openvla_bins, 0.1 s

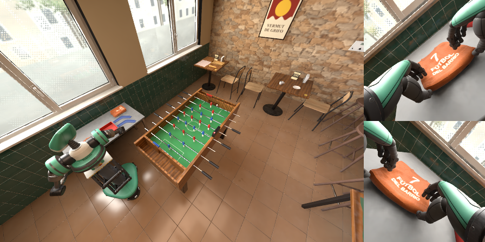R -1236 322 1678, -25 55 80, -84 -53 10, 41, tips 15 19 124, 21 75 125, 4 75 125, -12 75 122, -27 77 109. L -1331 420 1597, -10 43 90, 62 73 -28, 41, tips 15 -19 124, 21 -75 125, 4 -75 125, -13 -75 122, -27 -77 109. Base. Camera 1436, -6 -67 -74

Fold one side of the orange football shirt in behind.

132 128 123 126 128 128 110 128 128 128 128 128 128 128 128 128 128 128 128 128 128 128 132 128 123 126 129 127 108 128 128 128 128 128 128 128 128 128 128 128 128 128 128 128 128 128 128
